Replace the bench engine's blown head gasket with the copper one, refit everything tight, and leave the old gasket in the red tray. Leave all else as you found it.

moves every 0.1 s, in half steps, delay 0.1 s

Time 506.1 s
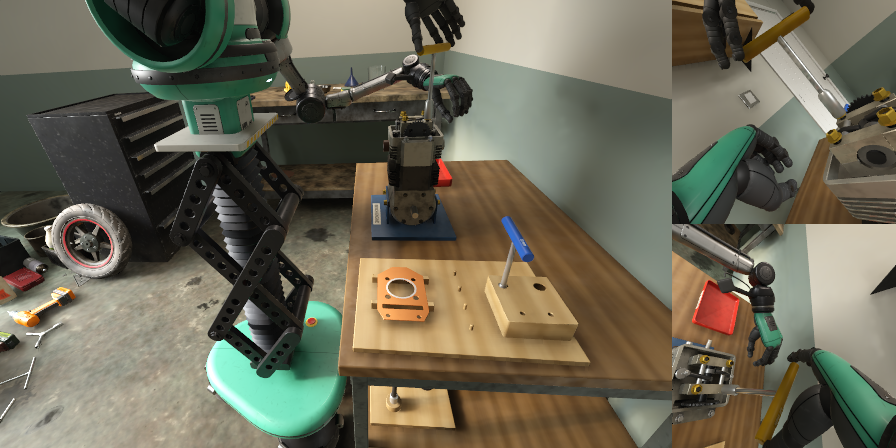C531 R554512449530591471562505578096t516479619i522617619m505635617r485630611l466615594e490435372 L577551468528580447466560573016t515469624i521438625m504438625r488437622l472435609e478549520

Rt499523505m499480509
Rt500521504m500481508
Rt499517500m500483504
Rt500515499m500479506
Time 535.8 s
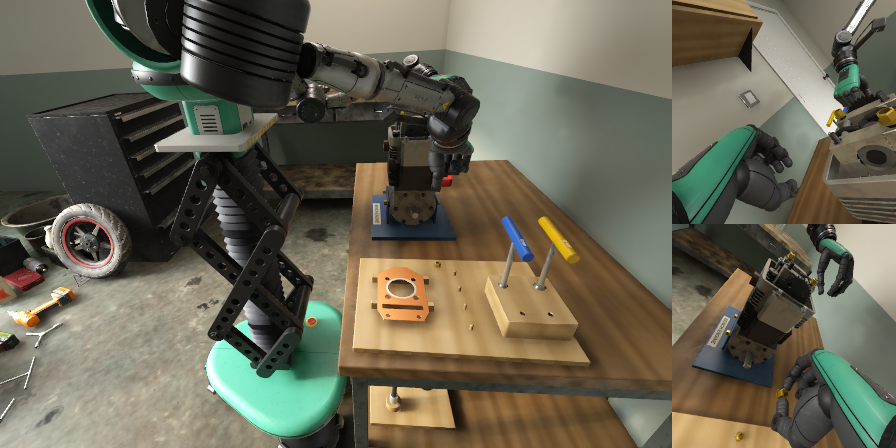C531 R551577402502600505541495591003t518534606i518559608m507544566r490542558l479541553e482502326 L577551467528580447466560573016t515469624i521438625m504438625r488437622l472435609e478549520

R508598437498524500500
R507596439500518498500
R502596438500510498500
R499594440500500500500
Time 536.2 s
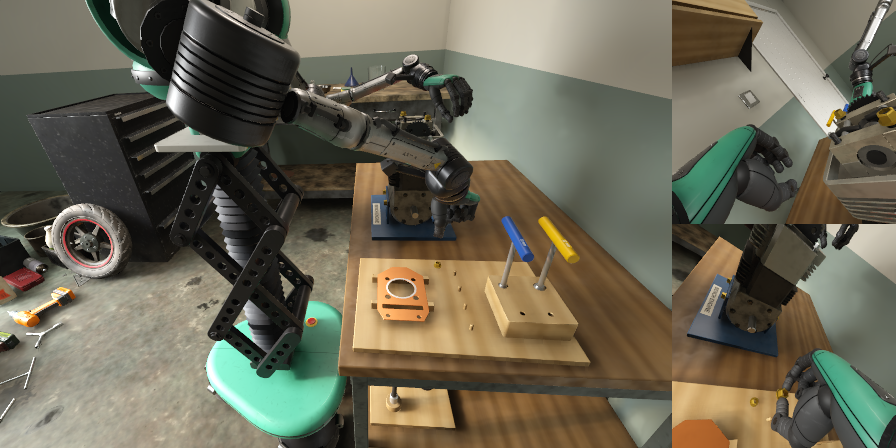C531 R553596390502600504554495584003t518534606i518559608m507544566r490542558l479541553e479509326 L577551467528580447466560573016t515469624i521438625m504438625r488437622l472435609e478549520

R497592444500490500500e496552522
R496580460500488500500e500546526
R498566480e504538526
R499548494
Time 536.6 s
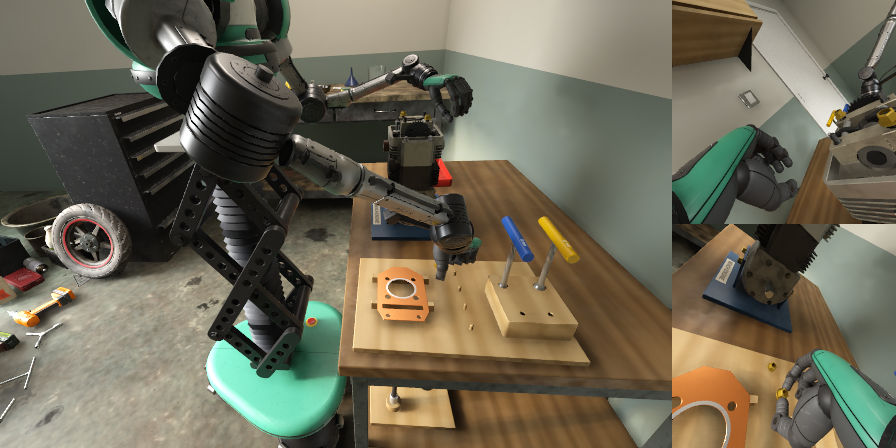C531 R552614380501600505550495587003t518534606i518559608m507544566r490542558l479541553e477519329 L577551467528580447466559573016t515469624i521438625m504438625r488438622l472435609e478549520

R500532500
R500516500
hold
hold
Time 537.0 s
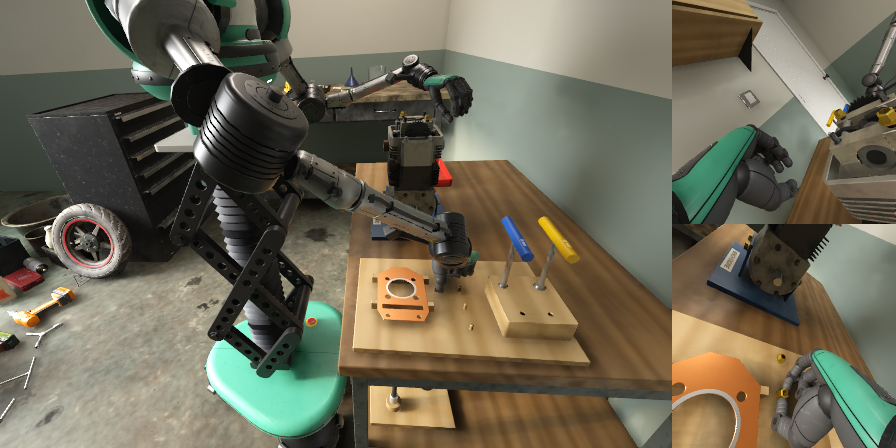C531 R552620380502600504549495587003t518534606i518559608m507544566r490542558l479541553e478524333 L577551467528580447466560573016t515469624i521438625m504438625r488437622l472435609e478549520

hold
R500498500500496500500t500501500i501497498
Ri500499500
Rt500499500i500501500
R500498500500502498500t500498499i499502500
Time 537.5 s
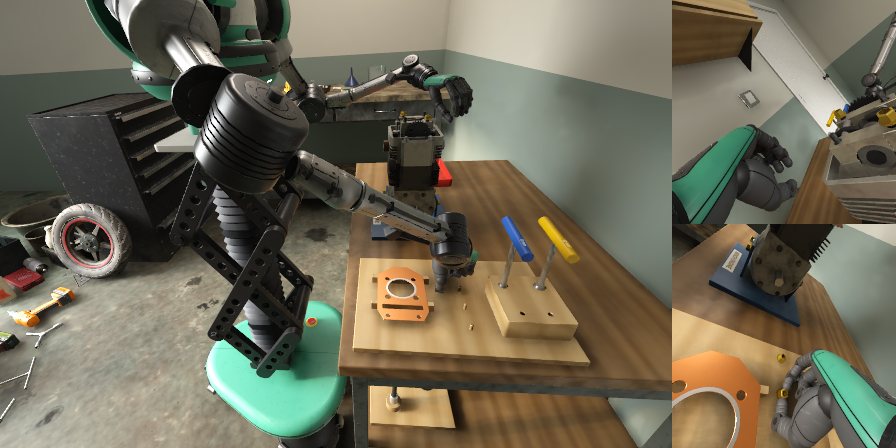C531 R552620380502600504548495588003t518533606i518559608m507544566r490542558l479541553e478524333 L577551467528580447466560573016t515469624i521438625m504438625r488438622l472435609e478549520

R500494500t500497500i500503500
R498490500500502500500t500496500i499505500m500500502r500499502l500500501
R498482500t499495501i499507500m500499505r500500502l500499504
R500476500m500500506r500500502
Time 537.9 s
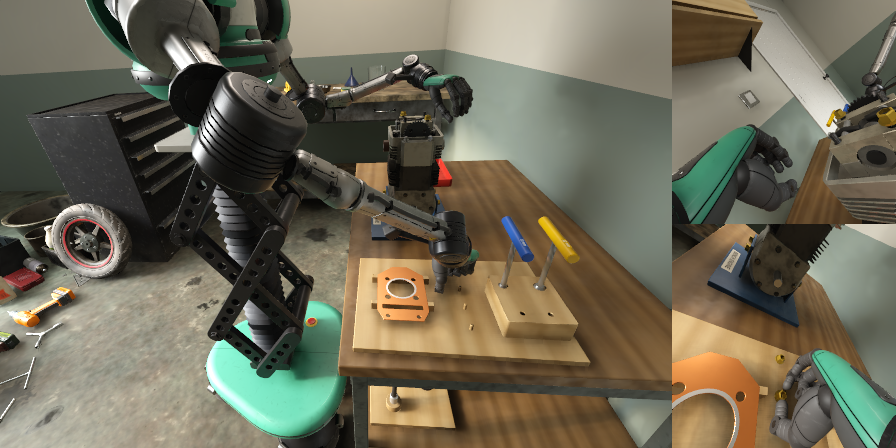C531 R552619380502600504549495587008t518530606i518562608m507544567r490542559l479541553e478523332 L577551467528580447466560573016t515469624i521438625m504438625r488438622l472435609e478549520

R502462500t500498500m499500505r500500502l500499504
R500454500r500500502
R500466500m500500502r500500502
R498486500r500500502l501500502
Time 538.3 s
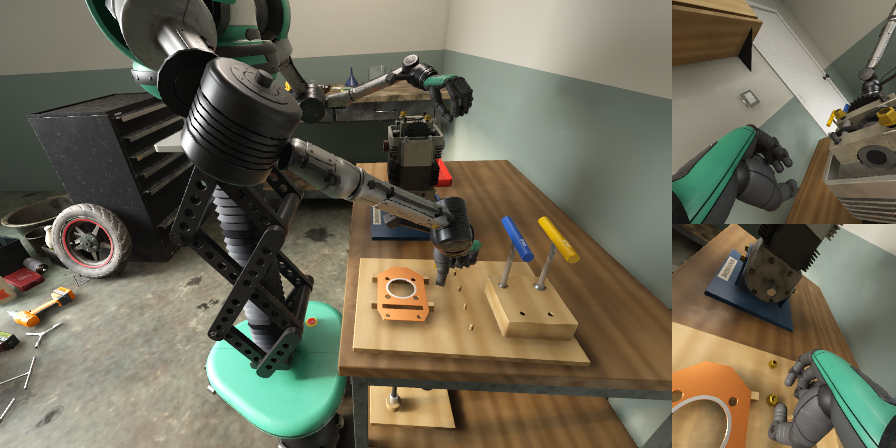C531 R552612380502600504549495587014t517526606i517568608m506544573r490541562l478539558e477519329 L577551467527580447466560573016t515469624i521438625m504438625r488437622l472435609e478549520

Rr500500502
R500500500r500500502
hold
Rr500499501
R500496502500502500500t500502500i500498499r500499501
R503478512500508500500t500503500i501497499l500500499
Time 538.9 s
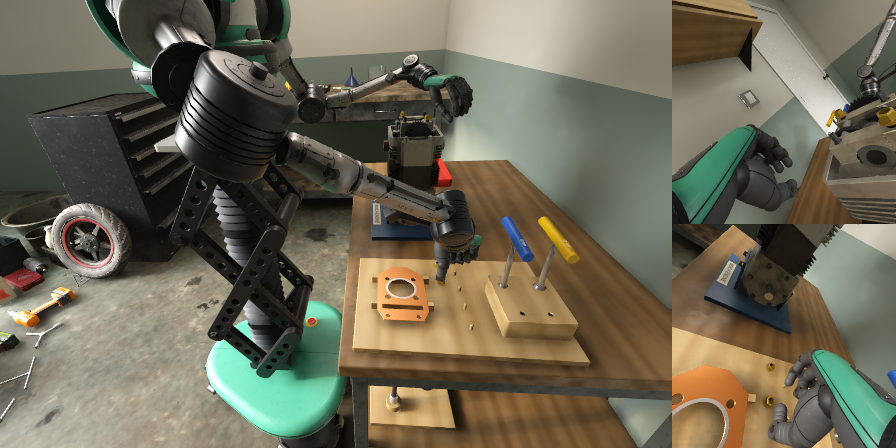C531 R552610380502600504549495587014t517526606i517568608m506544574r490541565l479539560e477518328 L577551467528580447466560573016t515469624i521438625m504438625r488438622l472435609e478549520

R504458524500516500500t500501500i500498500e507462485
R506430542500524498500t500502499i500497499m500500499e510442481
R505414552500528500500t500499500i500500501m499500500
R499402560500526500500t500500501i500501500
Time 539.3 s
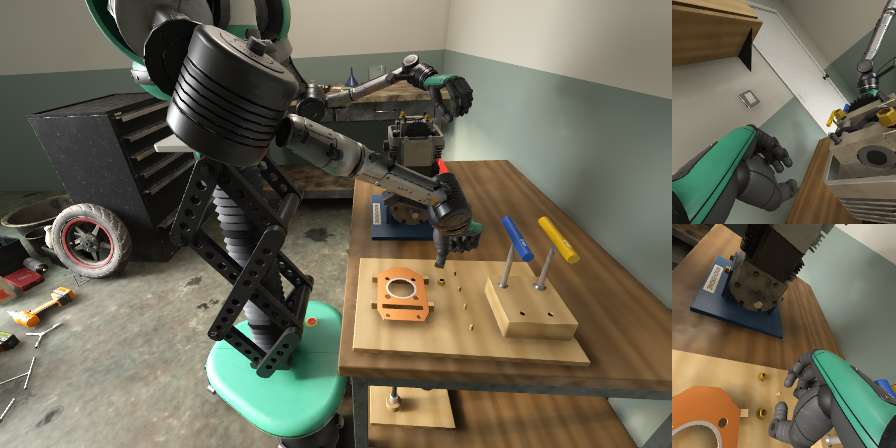C531 R553603384503600504557496582010t517529606i518565607m506544574r490540566l479539559e477512326 L577551467528580447466559573016t515469624i521438625m504438625r488437622l472435609e478549520

R496404563500524500500t500499501m500500501
R494402563500520500500
R494404563500518502500l500500501
R492402563500518502500
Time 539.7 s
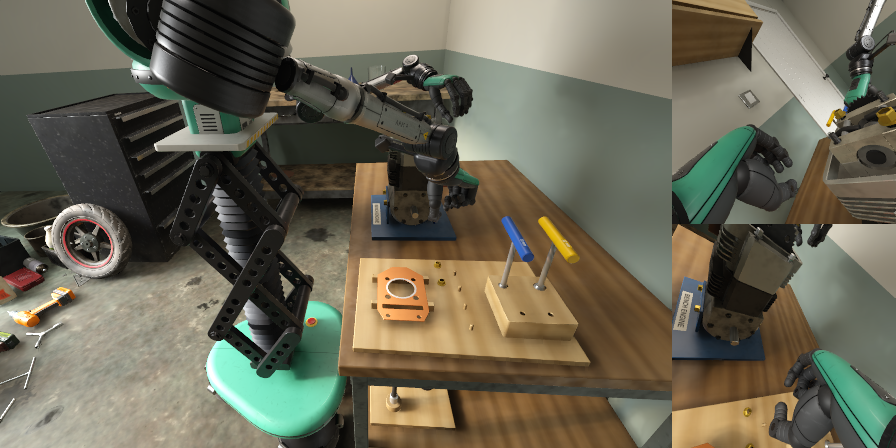C531 R552584396504600503569495572011t517528607i518566607m506544574r490540566l479539559e479502323 L577551467527580447466560573016t515469624i521438625m504438625r488437622l472435609e478549520

R492402563500516500500
R492402563500516500500e523474510
R492404563502516500500e527470514
R490406565502518502500
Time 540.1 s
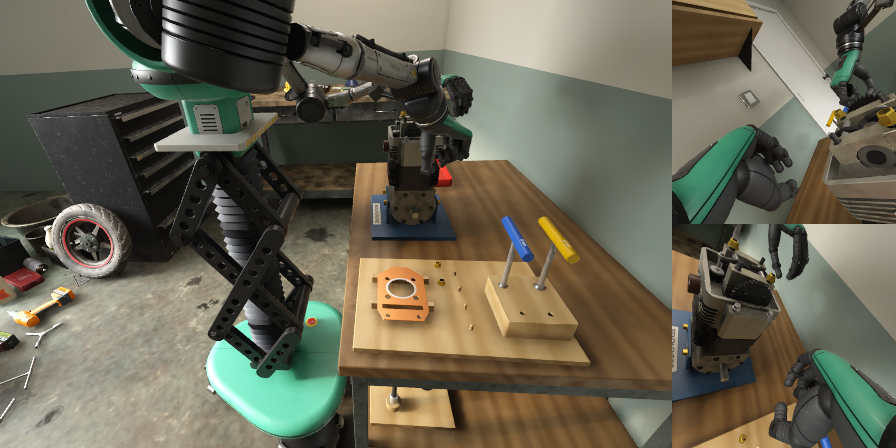C531 R551564408504600502577496564012t517528607i518566607m506544574r490540566l479539560e481498324 L577551467528580447466560573016t515469624i521438625m504438625r488437622l472435609e478549520

R490408571500518502500
R487430583500524502500
R487454600500532500500
R486480610500538500500e579500591
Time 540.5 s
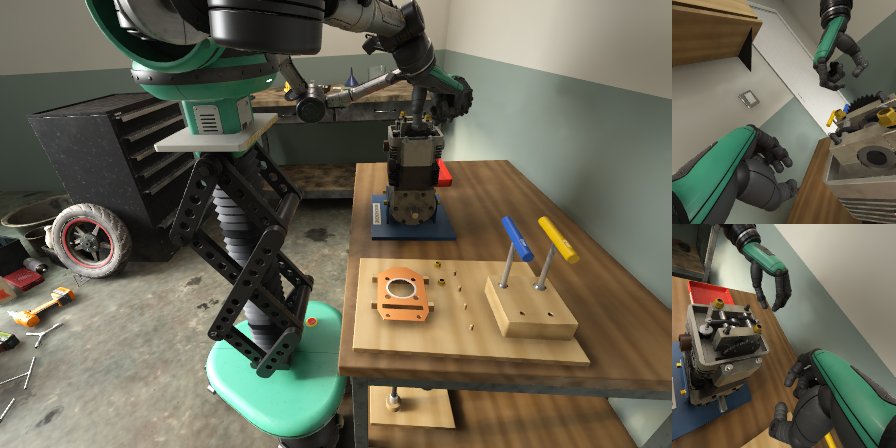C531 R548547422503600502585496553012t517528607i518566607m506544574r490540566l479539560e490493331 L577551467528580447466559573016t515469624i521438625m504438625r488437622l472435609e478549520

R486494614500540500500e578502609
R486502616500542500500e571508624
R484506614500542500500e560512635
R484506608500540500500e546508634
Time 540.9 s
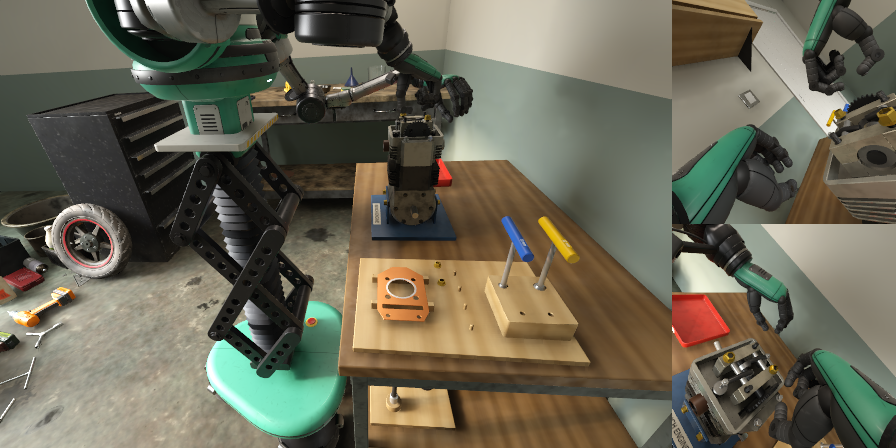C531 R545545447503600501597497525012t517528607i518566607m506544574r490540566l479539560e508494358 L577551467528580447466559573016t515469624i521438625m504438625r488437622l472435609e478549520

R486508594500534498500
R491520561500522498500
R494528527
R498524502502502500500
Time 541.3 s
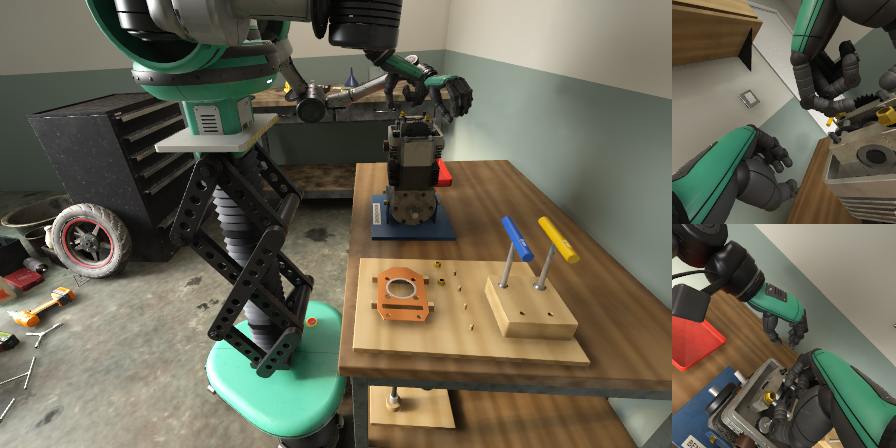C531 R543548463503600500600497505012t517528607i518566607m506544574r490540566l479539560e512497376 L577551468528580447466560573016t515469624i521438625m504438625r488437622l472435609e478549520

hold
hold
hold
hold
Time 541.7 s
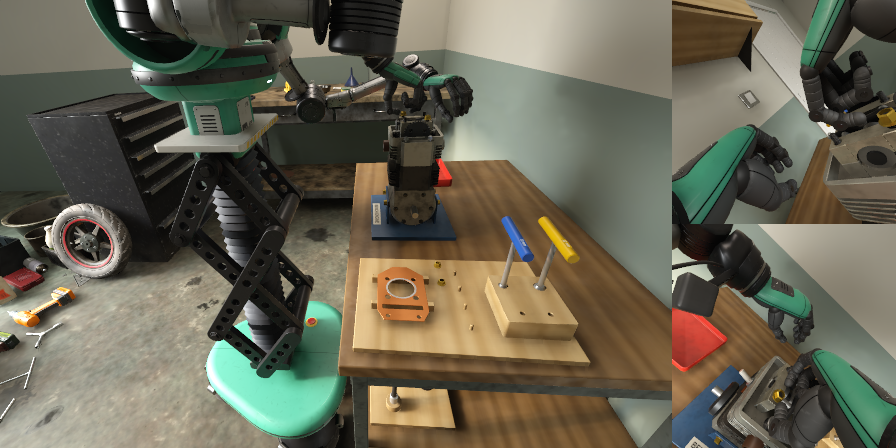C531 R543550463503600501600497504012t517528607i518566607m506544574r490540566l479539560e512498375 L577551467528580447466559573016t515469624i521438625m504438625r488437622l472435609e478549520

R498506504t500505500i500495501
R498512504498498500500
R498512502i501495500
R500504500500498500500i501496500
